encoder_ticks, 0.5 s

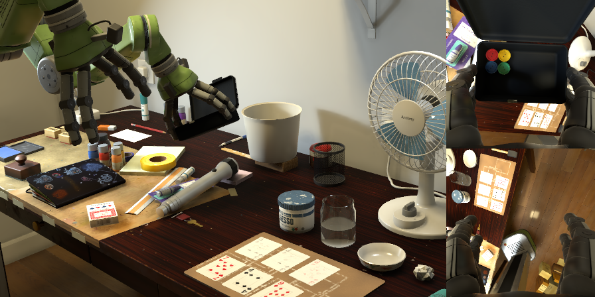R joints 52 1 97 27 87 -157 144, 428 -519 416, 29 9 -95, -43 -87 -22, 126, tips 18 -74 147, 18 74 147, -18 74 147, -18 -74 147. L joints -34 -1 33 87 21 -123 -127, 529 2 229, 46 12 -88, 86 -31 40, 126, tips 18 74 145, 18 -72 147, -18 -74 145, -18 76 144. Torso joints 790. Camera 657 -1583 731, -5 94 -34, 100 3 -6
2634,2055,3148,2358,3035,258,3685,126,18,-74,147,18,74,147,-18,74,147,-18,-74,147,1660,2035,2429,3034,2290,650,602,126,18,74,145,18,-72,147,-18,-74,145,-18,76,144,790

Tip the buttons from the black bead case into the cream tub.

2634,2055,3147,2358,3035,258,3685,126,18,-74,147,18,74,147,-18,74,147,-18,-74,147,1832,2041,2420,3071,2261,801,570,115,18,60,149,18,-44,152,-18,-53,151,-18,52,151,790
